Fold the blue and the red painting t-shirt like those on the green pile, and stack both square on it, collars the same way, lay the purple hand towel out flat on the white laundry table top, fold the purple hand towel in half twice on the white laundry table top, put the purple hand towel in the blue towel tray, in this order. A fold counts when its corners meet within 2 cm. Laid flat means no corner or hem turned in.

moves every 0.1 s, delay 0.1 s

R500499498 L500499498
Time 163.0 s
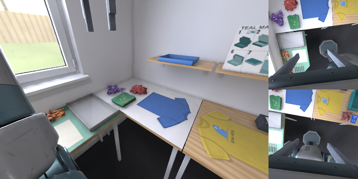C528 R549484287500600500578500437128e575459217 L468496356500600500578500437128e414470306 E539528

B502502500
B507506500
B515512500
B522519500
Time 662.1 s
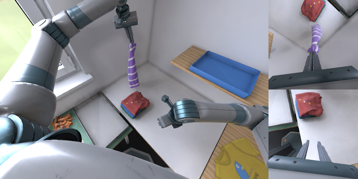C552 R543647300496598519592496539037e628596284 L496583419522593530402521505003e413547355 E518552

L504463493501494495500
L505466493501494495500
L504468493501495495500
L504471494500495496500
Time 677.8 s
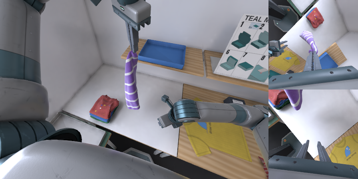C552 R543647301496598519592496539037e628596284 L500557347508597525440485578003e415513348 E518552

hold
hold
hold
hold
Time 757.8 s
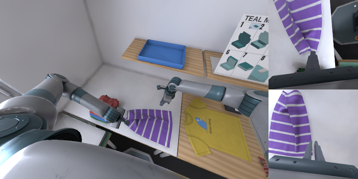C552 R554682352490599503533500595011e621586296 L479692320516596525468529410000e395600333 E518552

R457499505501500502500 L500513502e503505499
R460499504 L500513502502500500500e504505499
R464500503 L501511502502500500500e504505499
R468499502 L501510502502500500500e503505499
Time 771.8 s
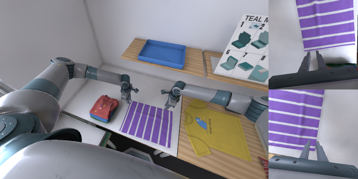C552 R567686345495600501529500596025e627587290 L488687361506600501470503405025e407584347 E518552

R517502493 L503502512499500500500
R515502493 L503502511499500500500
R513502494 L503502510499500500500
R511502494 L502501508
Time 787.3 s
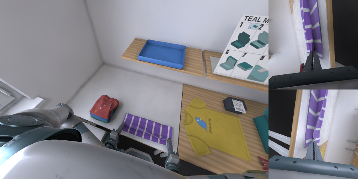C552 R564700287522547586514412545003e626633232 L479700316531547583486588455004e397631306 E518552

hold
R501497500500500501511 L500497500500500500510
R501496500500500501520 L500495500500500500518
R500494498 L499493497
R498494494e501500490 L497494493
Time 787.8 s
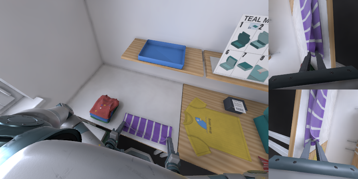C552 R565699287521547586514412545022e627632232 L479699317531547583486588455022e396631306 E518552

R496494488499500500500e500502482 L496494488499500500500
R495494483 L494494484498500500500
R494494480497500501500 L494495480497500501500e490501488
R493494479496500501497 L493494479496500501497e486502483
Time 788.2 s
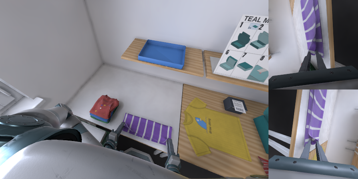C552 R564697284521548585515412546023e627633228 L477697314531548582485588454022e395631305 E518552

R493493481495500502500 L493494480495500502500e485500485
R493492482494500502500 L493492481494500502500
R494491484493500502500 L494491484493500502500
R495491486493500502497 L495491486493500502500
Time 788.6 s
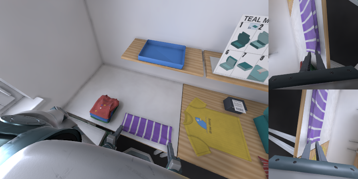C552 R561695278520553582516415551020e628633225 L475695307530553579484585449019e391631300 E518552

R496492489495500502500 L496491489494500502500
R497493491496500502500 L497492491496500501497
R498494493497500501500 L498493494497500501500
R499494495497500501500 L499495495
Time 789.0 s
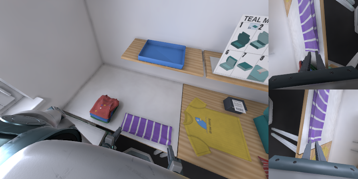C552 R560693274519559578518420557017e629632223 L474692303529560575482580443016e388629300 E518552

R499496497 L499497497498500501500
L500498498
hold
hold
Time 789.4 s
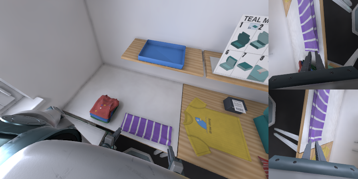C552 R560691273518562577519421559017e630631223 L474691302528562573481579441016e388629300 E518552

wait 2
R499498502499502501514 L499499499500500500504
R499497506497503502500
R499496510496504503500 L498499499
R499495512496504504500 L498499499
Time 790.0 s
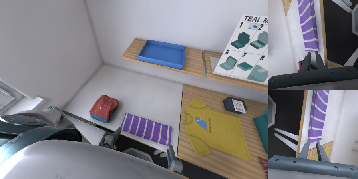C552 R559691274519563576520422559031e629632224 L474691302528562573481578441020e388629300 E518552

R498495512495504504500 L497499499
R497494513495505505500
R496493515494505505500 L497499499
R496492517493506506500e498499519 L497498499
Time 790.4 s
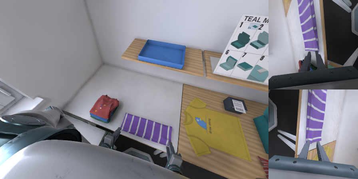C552 R559690278520568571527427563031e629632227 L473691302528562573481578441020e387628300 E518552

R495492519492507507500e497499522 L497498499501501499500
R493492520492508507500e495500523 L497498498
R491492521491508508500e492501524 L496498498
R489492522490509509500 L496498498
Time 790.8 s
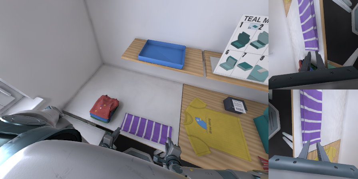C552 R557687284519575563537435566031e628631233 L472691302529561573481579442020e386628300 E518552

R487493522488510510500 L495498498
R483494522488511510500 L495498498
R480496521488512510500 L495498497500501500500
R477498519488514511503 L495498497
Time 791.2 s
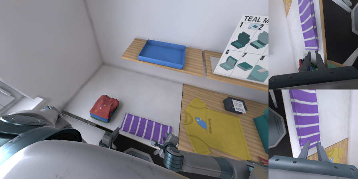C552 R553685292517584551551448569031e624632241 L470690301529561573481579442020e384627299 E518552

R473499518489516511500 L494498497
R470499518491519510500 L494498498
R466500518492521509500e457518523 L494497498500501500500
R463501519492522509503 L494497497
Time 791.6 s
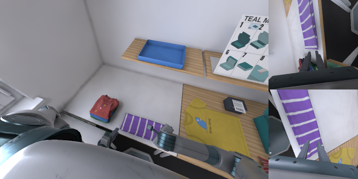C552 R545685299514592536568464564034e615637249 L469690301530561573481579442020e383625299 E518552

R460501520492522509500 L494497497e497495503
R457501519492522510500 L494498497
R456501518492521510500 L495498497
R456501517493521509503 L495498497
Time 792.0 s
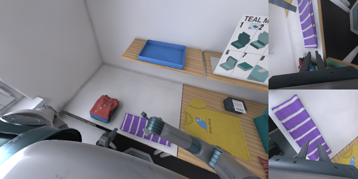C552 R532685305512596524586478546037e598643256 L467689300531561573480579442020e381624299 E518552

R456501516493521509500 L495498496
R459500514494519508500e454506513 L495498496
R471500509495513506500e477497518
Re502487525
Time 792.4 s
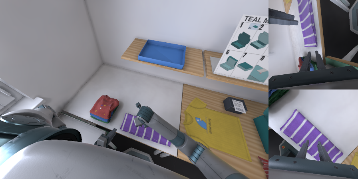C552 R517686311506599512596491525040e581647260 L465689299531561573480579442020e380623299 E518552

R496499501e519480530
Re525476532 L501499499
Re524474533
Re522471533
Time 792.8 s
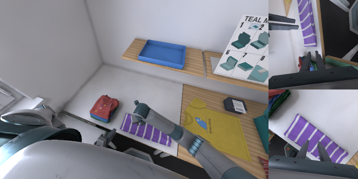C552 R513686312505599510598493520040e583642269 L465689299531561573480579442020e380623299 E518552

Re520469533
Re518467534
Re516466534
Re514465534
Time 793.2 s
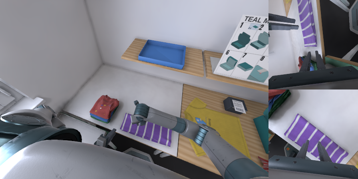C552 R513686312505599510598493520040e590632280 L464689299531561573480579442020e380623298 E518552

Re511463534
R500499499500501501500e507462533
R490500502498506502500e496469529 L499498498
R478501506497512503500e482485520 L497498498
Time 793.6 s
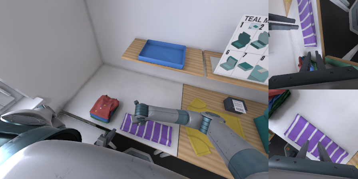C552 R513686312504599511598493520040e593620291 L464689299531561573480579442020e380623298 E518552

R469504508496516503500e471501511 L496498497
R466506507496517503500e467510504 L496498497
R467508506497516502500 L497498497
R469510505498515502500 L497498497
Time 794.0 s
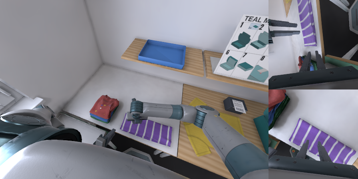C552 R504688315503600506600497505040e586617296 L463688298531561573480579442020e379622298 E518552

R472510504498514502500 L498498497
R475511503499513502500 L498498497
R477509502499511502500 L498499497
R479509501499510502500 L498499497
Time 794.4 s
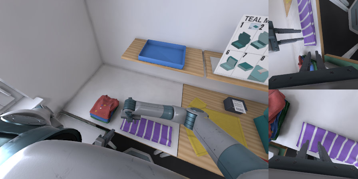C552 R495691316502600502599498488040e576622295 L462688298531561573480579442020e378622298 E518552

R482508501499508501500 L498499497
R483507501499508501500
R485507501499507501500 L499499498
R486506500499507501500 L499499498
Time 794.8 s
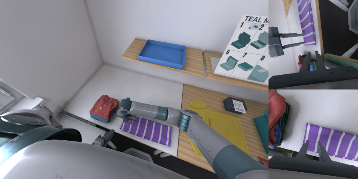C552 R488694317501600501597499477040e569624294 L461688297531561573480579442020e378621297 E518552

R490504500
hold
hold
hold
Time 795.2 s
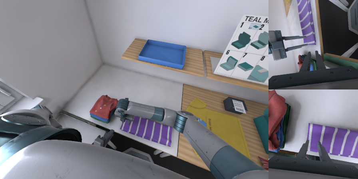C552 R484696317500600499596500471040e565626293 L461688297531561573480579442020e377621297 E518552

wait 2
R501505499
R501512498
R501517498501500500500e500503497
R501517498
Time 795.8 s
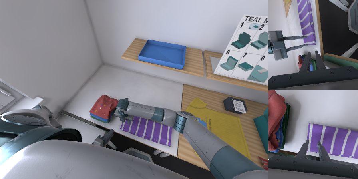C552 R484698317500600500596500471040e565626293 L461688297531561573480579442020e377621297 E518552

R501511499
hold
hold
R501500499
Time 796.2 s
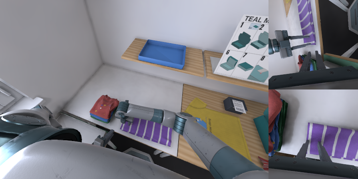C552 R484702317500600500596500471040e565627292 L461688297531561573480579442020e377621297 E518552

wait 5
R502500499
hold
hold
hold
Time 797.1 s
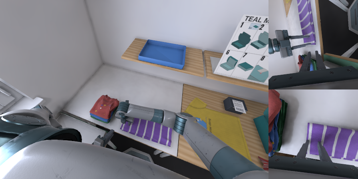C552 R484703317500600500596500471040e565627292 L461688297531561573480579442020e377621297 E518552

hold
R500501499
R500502499
hold
R501502499500500501495
hold
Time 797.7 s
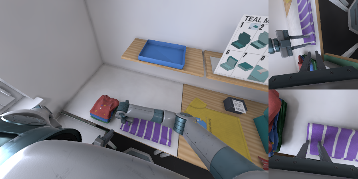C552 R484703317500600500596500471040e565627292 L461688297531561573480579442020e377621297 E518552

R502502499500500500494
R503502498
R503502498500500500494
R503502498
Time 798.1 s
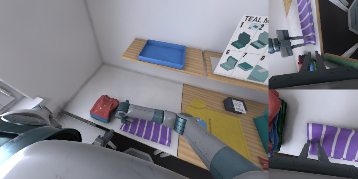C552 R484703317500600500596500471029e565627292 L461688297531561573480579442020e377621297 E518552

R503503498500500500493
R504503498
R504503498500500500494
hold
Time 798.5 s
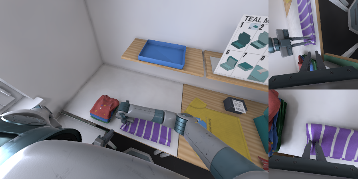C552 R485703317499600500596501471018e566628291 L461688297531561573480579442020e377621297 E518552

R504503498500500500496
R504503497
R504503497
R505503497
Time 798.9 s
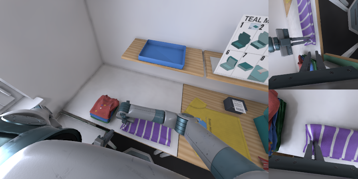C552 R486703317499600501596501472009e567628291 L461688297531561573480579442020e377621297 E518552

hold
hold
hold
hold
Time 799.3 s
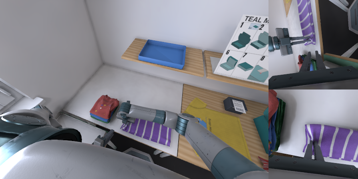C552 R486703317499600501596501472009e568628291 L461688297531561573480579442020e377621297 E518552

R502503498500500499503
hold
R501503498500500499506
R500502499
R499502499500500500508
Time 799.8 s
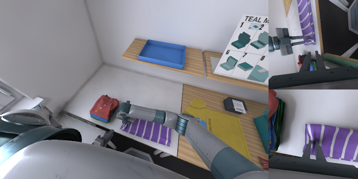C552 R486703317500600501596501472017e567628291 L461688297531561573480579442020e377621297 E518552

R498502500
R498502500500500500509
R497502500
R498502500500500500506
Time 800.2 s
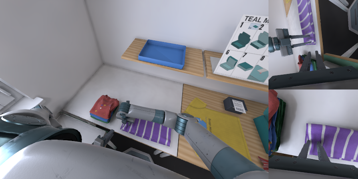C552 R486703317500600501596500472032e566628291 L461688297531561573480579442020e377621297 E518552

R497502500
R498501500500500501503
hold
R499502499
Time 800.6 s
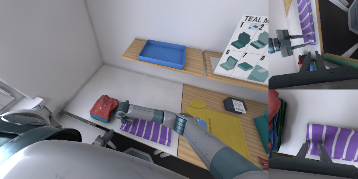C552 R485703317500600500596500472041e565628291 L461688297531561573480579442020e377621297 E518552

hold
hold
R500495499500500500500
R499489499
R499483499
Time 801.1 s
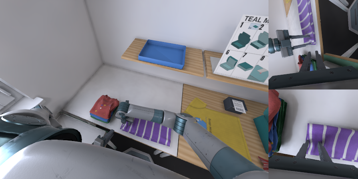C552 R485703317500600500596500472041e565628291 L461688297531561573480579442020e377621297 E518552

R500479499500498500504
R506476498500495500500
R511476497500491500500
R517478496500490500500 L501499499
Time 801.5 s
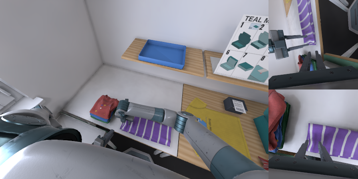C552 R485697317500600500596500474045e566626293 L461688297531561573480579442020e377621297 E518552

R520482497500490500503
R519487497500492500500
R517491497499494500500
R511495498
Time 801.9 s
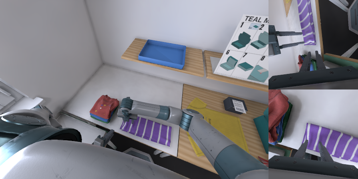C552 R490691316500600501599500485048e573623295 L461688297531561573480579442020e377621297 E518552

R506497498
hold
hold
hold
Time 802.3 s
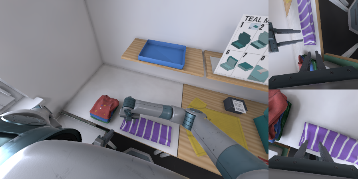C552 R493690316500600500599500487048e575622295 L461688297531561573480579442020e377621297 E518552

R504499498501498500522 L502499501499500501540
R509498497501496500500e508495503 L504500503498500501500
R514498495500493500500 L505500506496500502500
R516497495500492500500 L506501507495500502500
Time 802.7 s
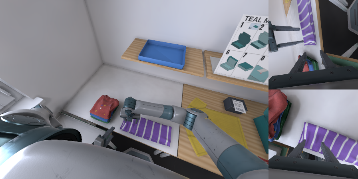C552 R495689316500600500600500490070e577622295 L462688298530563572480578441060e377621298 E518552

R518497494500491500500 L506501509495499503500
R520497494500490500500 L507502510494499503500
R523497492500488500500 L508502511493499503500
R527497492500487500500 L509502513492500504500
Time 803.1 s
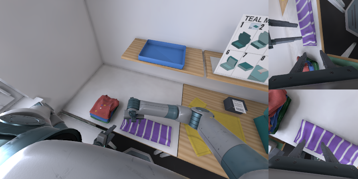C552 R500689314500600500600500501070e582620295 L464688301528568568478573436060e378620301 E518552

R530497490500484500500 L511503514491500504500
R533497490500483499500 L512503516490499505500
R536497489500481499500 L513504516489499506500e514492526
R538497488500479499500 L513504517487499506500e516490528
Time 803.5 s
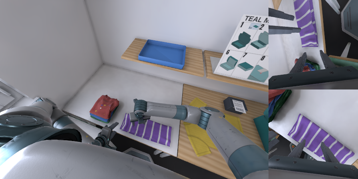C552 R510688311500600501598500519070e592617294 L467690306524576560475565428060e380617306 E518552

R540497488500478500500 L514504517486499506500e517488530
R541498487500476500500 L514504517486499506500
R542499487499476500500e539478493 L514504516485499507500
R541499487499475500504e537477492 L514505514485499507508
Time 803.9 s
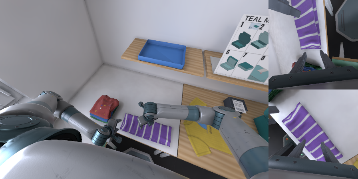C552 R523687308500600501590500544070e605611292 L471691312518586548472551419060e385614315 E518552

R542500487500475499500e537477490 L515504513485499506500
R542502487500475499505e536479487 L515504512485500506505
R541504487500476500500e535479486 L515503511485500505500
R539506488499478500500e532482485 L514503510486500505505
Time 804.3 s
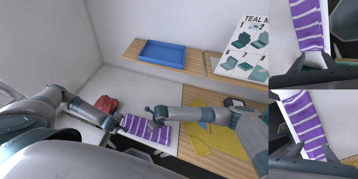C552 R537688304501600501573499568078e617604289 L476694317511594532469534411073e391610324 E518552

R536507489500479500500e528484485 L513503508487500505500
R532509490500481500505 L511504507487500505504
R527510491500482500500 L510504505488500504500
R522510493500484500500 L507504505490500503500
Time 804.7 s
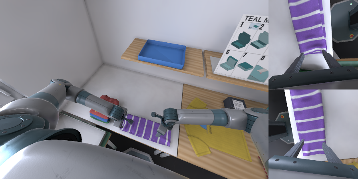C552 R549691300500600501554499584083e627599284 L480695320505598517468518407082e397607331 E518552

R517510494500486499500 L505504503491500503500
R513510495500488499500 L504504503493500502500
R510511496500490500500 L503505502494500502500
R508512497500492500503 L503507501495500502503
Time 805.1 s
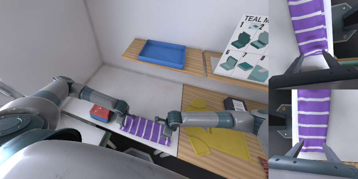C552 R555694299500600501540499592083e631597281 L482697322502600507467507406082e401605334 E518552

R506514497500494500500 L502509501495500502500
R504516497500496500500 L501510500496500502500
R503513498 L501508500497500501500
R501507499500499500500
